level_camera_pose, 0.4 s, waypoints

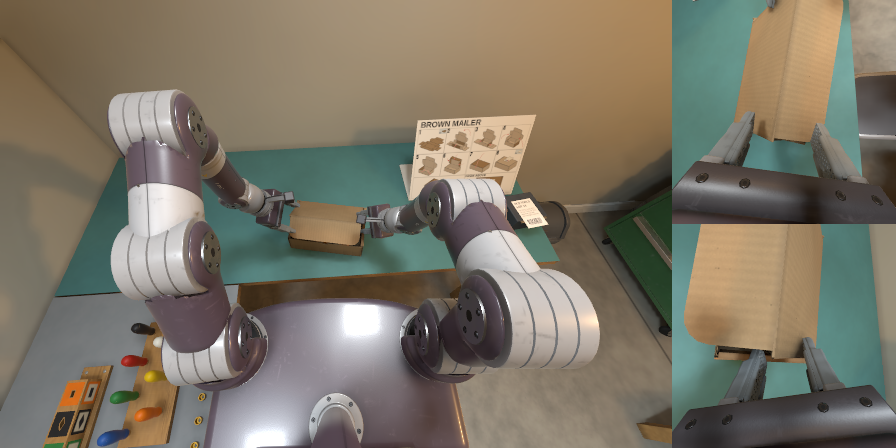R 88 736 438, -44 78 43, -14 -54 83, 46. L -133 678 419, 46 86 23, -12 31 -94, 70. Base. Head -2 60. Camera 1624, 0 86 50, 100 0 0
R522684359456578543486446583046 L467670355546586523488531406070 B500500500 E500500

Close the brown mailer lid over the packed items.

R522684359456579543486446583045 L479676355546586522488531406053 E500499
